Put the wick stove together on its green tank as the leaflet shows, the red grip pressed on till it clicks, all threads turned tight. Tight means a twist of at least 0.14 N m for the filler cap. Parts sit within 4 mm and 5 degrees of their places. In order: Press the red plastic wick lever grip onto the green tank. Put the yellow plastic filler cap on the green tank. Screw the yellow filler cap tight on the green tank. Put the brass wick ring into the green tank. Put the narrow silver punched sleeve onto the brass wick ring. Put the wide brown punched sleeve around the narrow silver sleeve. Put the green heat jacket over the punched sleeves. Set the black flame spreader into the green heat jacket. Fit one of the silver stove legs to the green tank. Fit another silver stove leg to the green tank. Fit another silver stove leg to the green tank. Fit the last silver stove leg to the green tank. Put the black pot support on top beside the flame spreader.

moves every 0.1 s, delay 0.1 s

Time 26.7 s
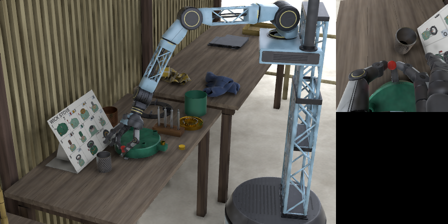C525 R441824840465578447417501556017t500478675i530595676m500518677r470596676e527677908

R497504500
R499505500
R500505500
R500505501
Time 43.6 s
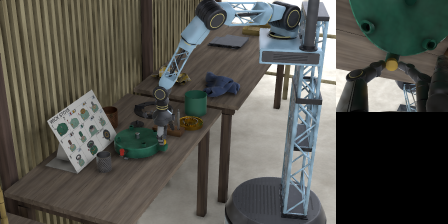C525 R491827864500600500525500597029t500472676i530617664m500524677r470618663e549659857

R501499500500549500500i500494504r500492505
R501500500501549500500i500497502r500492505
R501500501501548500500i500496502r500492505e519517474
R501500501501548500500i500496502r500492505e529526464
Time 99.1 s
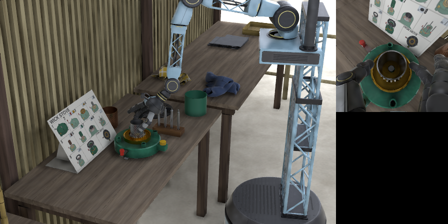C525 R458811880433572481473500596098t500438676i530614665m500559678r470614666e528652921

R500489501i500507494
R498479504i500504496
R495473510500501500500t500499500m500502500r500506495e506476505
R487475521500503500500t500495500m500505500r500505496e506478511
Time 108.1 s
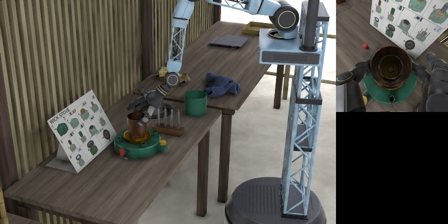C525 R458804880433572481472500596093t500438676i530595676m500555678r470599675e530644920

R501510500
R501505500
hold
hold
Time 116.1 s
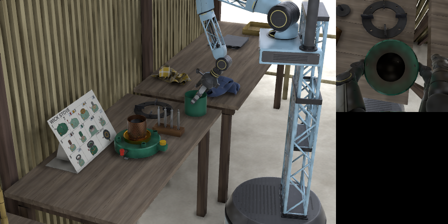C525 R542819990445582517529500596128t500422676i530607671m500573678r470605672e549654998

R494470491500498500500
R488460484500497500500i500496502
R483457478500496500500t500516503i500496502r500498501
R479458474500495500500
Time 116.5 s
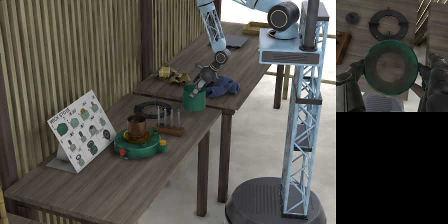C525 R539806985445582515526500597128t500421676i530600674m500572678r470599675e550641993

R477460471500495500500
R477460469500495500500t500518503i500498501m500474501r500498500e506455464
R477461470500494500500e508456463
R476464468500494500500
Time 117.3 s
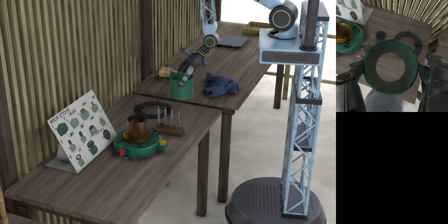C525 R518777958443582507510499599128t500421676i530596676m500572678r470595676e555606964

R469482460499494500500
R468485459499494500500
R469488458500494500500e500492465
R468491457500494501500
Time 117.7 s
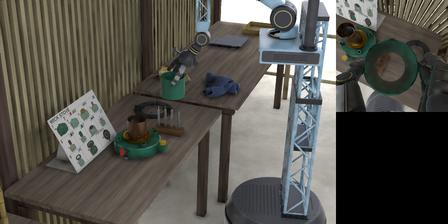C525 R505770941443582501502500600128t500421676i530594676m500572678r470594676e557599952

R468493457500494501500
R468495458500495500500
R468496458500495500500
R467498456500494500500
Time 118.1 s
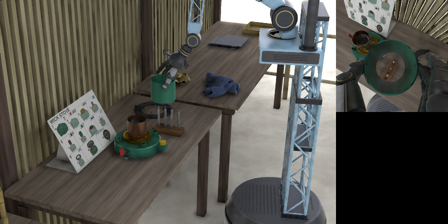C525 R491768923443582497494500600128t500421676i530594676m500572678r470594676e555598938

R468499457500494500500
R468500458500494500500
R468501458500495501500e493511471
R468502457500494501500e492513471
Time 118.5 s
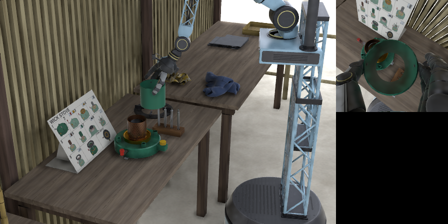C525 R477768905444582492485499599128t500421676i530594676m500572678r470594676e552601927

R468503457499494500500
R469506460499494500500
R471510462500494501500
R477512469500495501500
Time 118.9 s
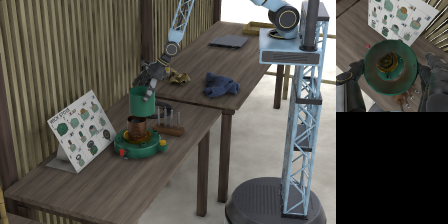C525 R464770887445582487477500597128t500421676i530594676m500572678r470594676e548608916

R485511479500497500500
R492507491500498500500
hold
hold
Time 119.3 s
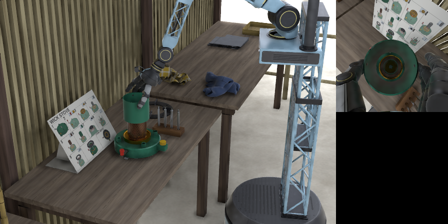C525 R458775879445582485473499596128t500421676i530594676m500572678r470594676e545615910

R501499500
hold
hold
hold
R501500501
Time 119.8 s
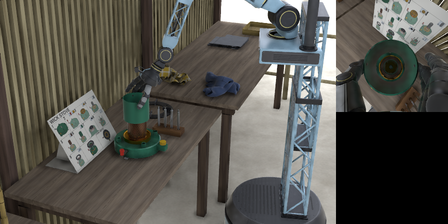C525 R458775879445582485473499596128t500421676i530594676m500572678r470594676e544615910

R501502501
R501508501
R500515500
R500526500
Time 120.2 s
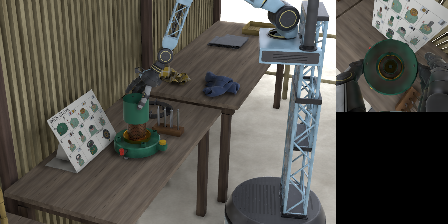C525 R458777880445582485473499596128t500421676i530594676m500572678r470594676e544616911

R501534500
R501538501
R500536501
R501529501e489526498
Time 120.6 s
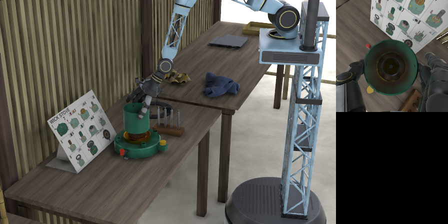C525 R458791880445582485473499596128t500421676i530594676m500572678r470594676e538627911

R501521500
R501515500
R501511501
R500506501
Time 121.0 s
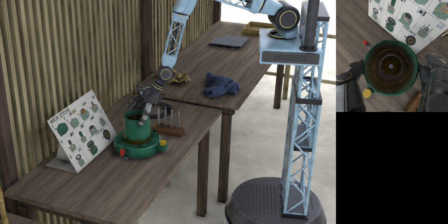C525 R458800880445582485473500596128t500421676i530594676m500572678r470594676e534636910

hold
hold
hold
R500498499
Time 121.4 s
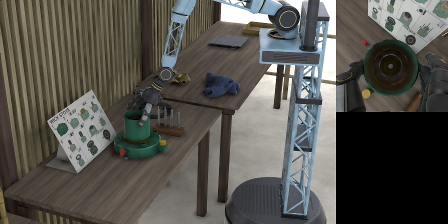C525 R458801880445582484473500596128t500422676i530594676m500573678r470594676e533637912

R499495499
hold
R500498500501500500500
R500501501
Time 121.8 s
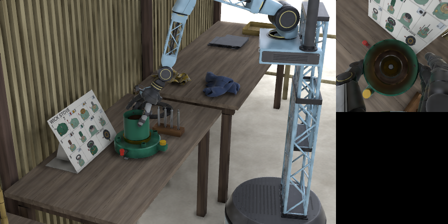C525 R458800880445582485473500596128t500421676i530594676m500572678r470594676e534636911

R500503501
R500503501
R500503501
R500503500
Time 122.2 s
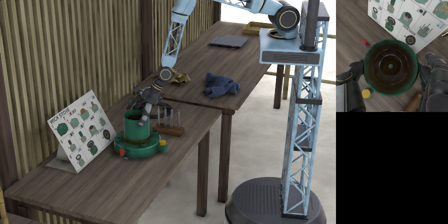C525 R458801880445582485472499596128t500421676i530594676m500573678r470594676e534637911

hold
hold
R499502499
R499501499
R500497499502500501500
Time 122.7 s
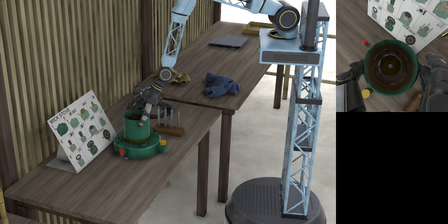C525 R458801880445582485472499596128t500422676i530594676m500573678r470594676e534637911

R501494499
R501494499
hold
R500500501501500500500
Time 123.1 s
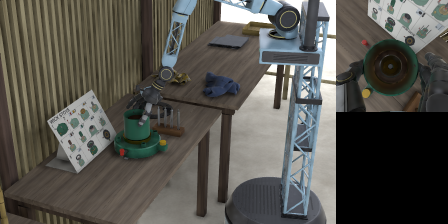C525 R458799880445582486472498596128t500421676i530594676m500572678r470594676e535636909

R500502500
R501504499
R501504501
R500504501
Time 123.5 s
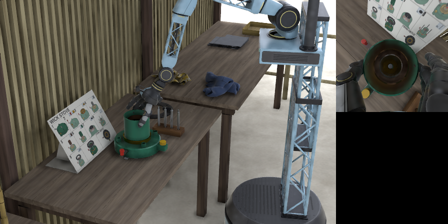C525 R458801880445582487472497596128t500421676i530594676m500572678r470594676e535636907

R500503500
R500502500
hold
hold
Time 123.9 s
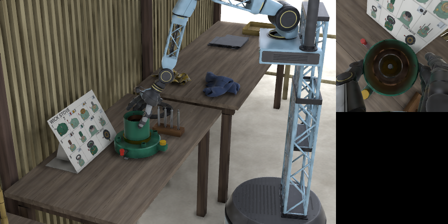C525 R458802880445582487472497596128t500421676i530594676m500572678r470594676e534638907

Rt500509502m500486502
R501499500t500501500m500500501
Rt500499500m500501500
hold
Rt500499500m500499500
Rt500499500i500502499m500501500r500502499
Rt500494501i500506498m500506500r500506497
Rt500489500i500517491m500513500r500516491
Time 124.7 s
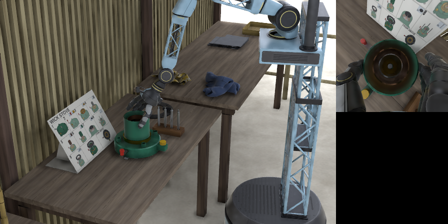C525 R458802880445582487472497596133t500419676i530594676m500575678r470594676e534638907

Ri500520489m500514500r500520488
Ri500516490r500520488
Rt500498500i500514490r500516489
Rt500499500i500510492r500510492
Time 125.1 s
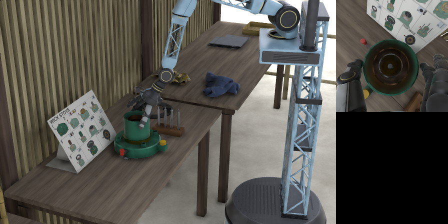C525 R458802880445582487472497596152t500409676i530613666m500590678r470614665e534638907

R500497500i500508494
R500494500r500502498
R500487500i500502498r500505496
R500481500r500505496
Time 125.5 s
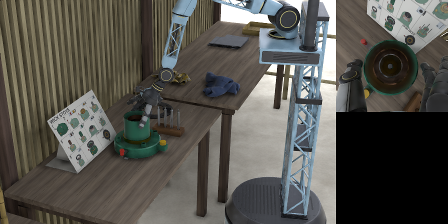C525 R458801880445582487472497596152t500408676i530624658m500591678r470620661e534637907

R500475501
R500473503t500501500i500501499m500498500
R500474508499499500500t500505500m500495500
R499478514499498500500t500508500m500492500
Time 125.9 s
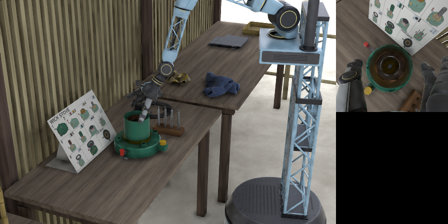C525 R458791880445582487472497596152t500408676i530624657m500590678r470624658e538629908

R500486522499498500500t500510500m500490500
R499491527499498501500t500510500m500489500
R500496530499498500500t500509500m500489500e499497535
R499497532499498500500t500507499m500489499
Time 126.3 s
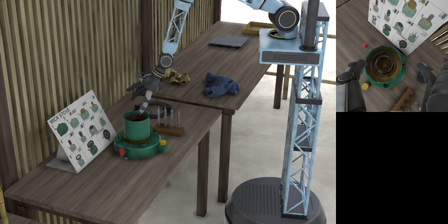C525 R458785888444582485470497595137t500418677i530625657m500578678r470623658e539623919

R499498532499498500500t500506499m500489499
R500500531499497501500t500506499m500489500
R500502531t500507500m500489500
R500504530499498500500t500508500m500489500
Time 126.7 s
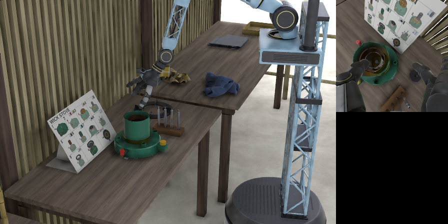C525 R458784901444581482467498594115t500426676i530625657m500565678r470623658e539623934

R500507530499498500500t500509500m500488500
R500510529499498501500t500509500m500488500
R500514528499498501500t500509500m500488500
R499516526499497500500t500509500m500488500
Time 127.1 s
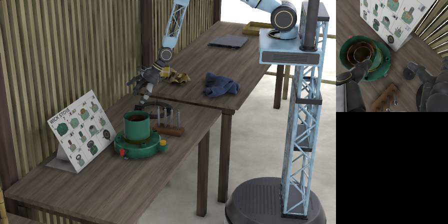C525 R458787914444581480465498593093t500435676i530625657m500552678r470623658e539626950

R500519525499497500500t500509500m500488500
R499519524499498501500t500510500m500488500
R501522522499498501500t500510500m500488500
R500522520499498501500t500510500m500488500
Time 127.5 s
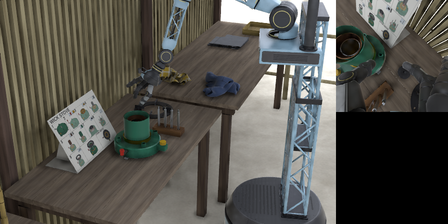C525 R458794925445580478461499592070t500444676i530625657m500538678r470623658e539634964

R500524520499498500500t500510500m500495500e500526526
R500525519499498500500t500511500m500495500
R500525518499498501500t500512500m500498500
R500525517499498501500t500512500
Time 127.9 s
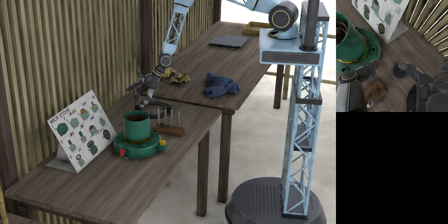C525 R457804933445580475458500591049t500456676i530625657m500528678r470623658e539645975

R500526517500498501500t500512500
R500527516500498501500t500502499i500499501m500496499r500501499
R500527514499498501500t500505498i500495504m500489497r500499501
R500527514t500503500i500501500m500500501r500502498
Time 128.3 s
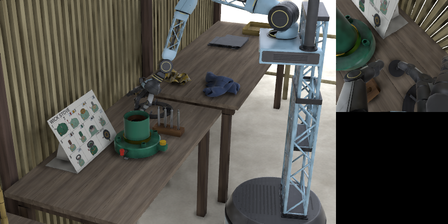C525 R457815940445579473455499589035t500467676i530625657m500526678r470623658e541658985

R501527514499498500500t500502500i500501499m500499500r500502498
R500525512t500507499i500498502m500494498r500499500
R500518510500499501500t500501500i500501499m500504500r500502498
R500511506t500502500m500505501r500504496
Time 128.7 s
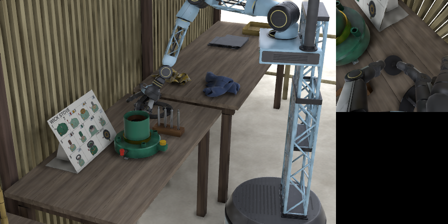C525 R457827945446579471453500588028t500470675i530624658m500521677r470622660e544672994

R501505502t500500501r500503497
R500502501500500500500r500505496
hold
R500500500
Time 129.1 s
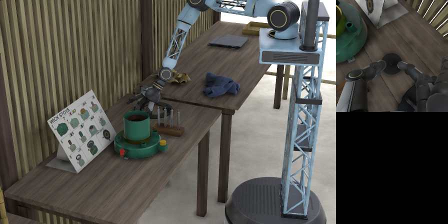C525 R457830947445579471452500588031t500472676i530624657m500526678r470620661e545675996

Rr500504496
hold
hold
R499503499r500504496
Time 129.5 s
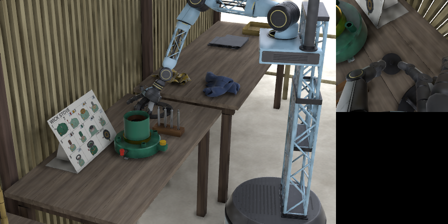C525 R457830947446579471453500588031t500472676i530624657m500526678r470622659e545675996

R497508498
R495515497
R494519496
R495517496
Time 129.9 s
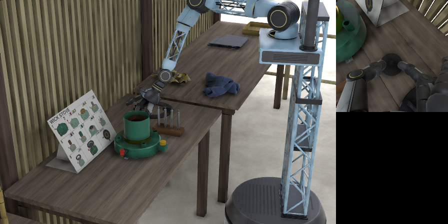C525 R456833946446579471452500588031t500472676i530624657m500526678r470622660e544679996

R497511497
R498505499
hold
hold
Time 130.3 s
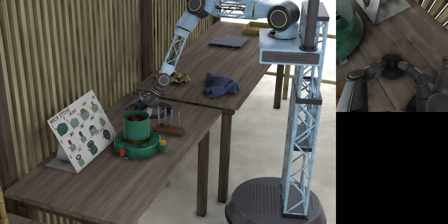C525 R454838945446579471452500588031t500472676i530624657m500526678r470622660e544685995

Rt500502500m500499500r500503497
Rt500505500m500495500
Rt500505500
Rt500505500
Rt500505500m500495500
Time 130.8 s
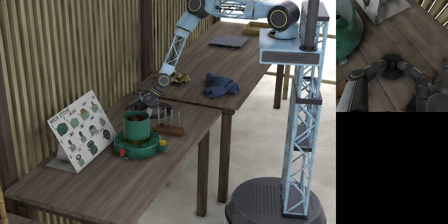C525 R454838945446579471453500588024t500475676i530624657m500523678r470621660e544685994

Rt500505500
Rt500505500m500495500
Rt500505500m500495500
Rt500505500m500495500
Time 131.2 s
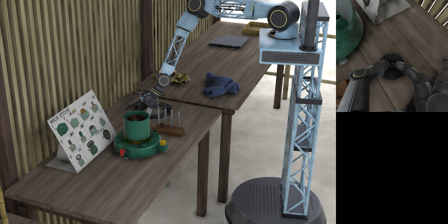C525 R454838945446579471453500588014t500480676i530624657m500518678r470621660e544685994

Rt500501500m500499500
Rt500508497i500497503m500487495r500502498
Rt500516492i500494505m500475487r500498501
Rt500523489i500493506m500466481r500495504
Rt500522489i500492506r500493505
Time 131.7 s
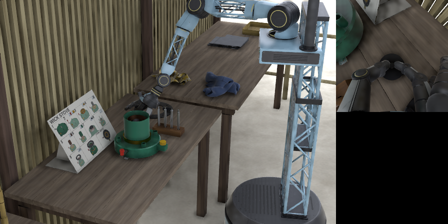C525 R454838945446579471453500588008t500484675i530621660m500515677r470618663e544685994

Rt500522489i500492506m500467482r500495504
Ri500492506r500497502
Ri500492505r500499500
R500499500i500492505r500499500
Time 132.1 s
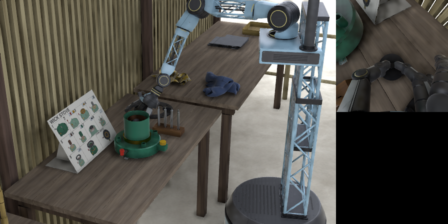C525 R454838945446579471453500588007t500484675i530612667m500514677r470609669e544685994

R500494500i500492505r500497502
R500486499i500492505r500493504
R501472495i500492505
R501460490500501500500t500521490i500493504r500496502e493456486
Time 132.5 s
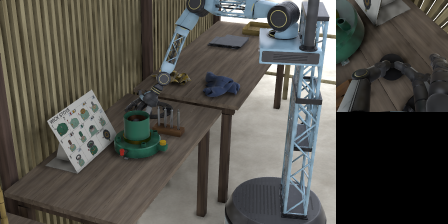C525 R454835945445579471453500588007t500484675i530603673m500515677r470605672e544682994

R501451485500503500500r500497502e491445477
R501449480500503499500r500497502e492441471
R501448477500503499500e494443468
R501448475500504500500r500499500
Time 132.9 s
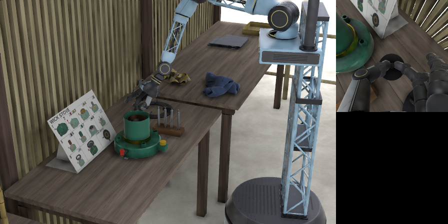C525 R455814938444578473456500590007t500484675i530597676m500514677r470600675e540661986

R502451472500504500500
R502455467500504499500
R502461461500504499500r500498500
R503467456501504500500
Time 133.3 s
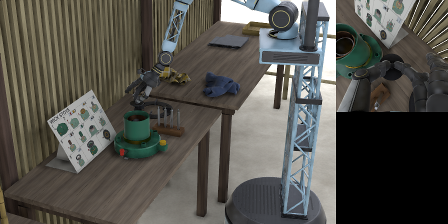C525 R456795926443579476461501592007t500484675i530597676m500514677r470600674e540639971

R503475450501504500500m500466482r500496501
R503483446500504500500
R503492444500504500500
R504498444501504500500e497493432
